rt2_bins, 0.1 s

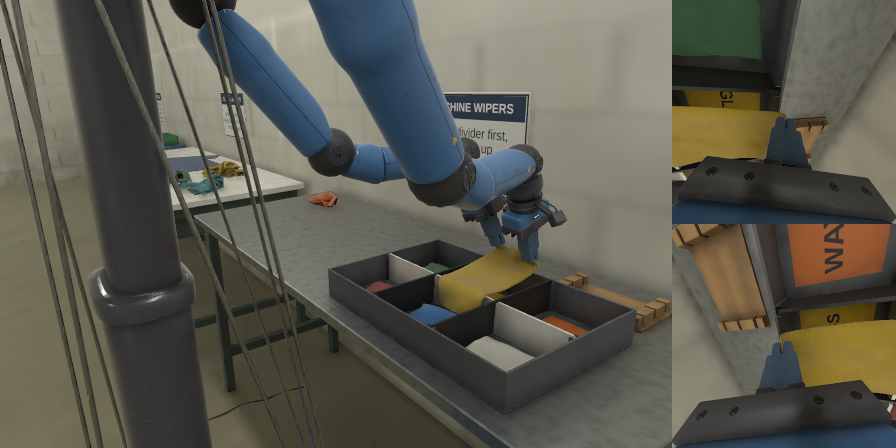R 661 -31 124, 31 8 -95, -95 0 -31, 3. L 676 72 127, 30 -23 -93, 95 0 31, 2. Base. Camera -201 -675 512, 49 83 -29, 85 -52 -5

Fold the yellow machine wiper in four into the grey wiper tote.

0 133 128 126 128 129 128 255 133 128 126 129 129 128 255 128 128 128
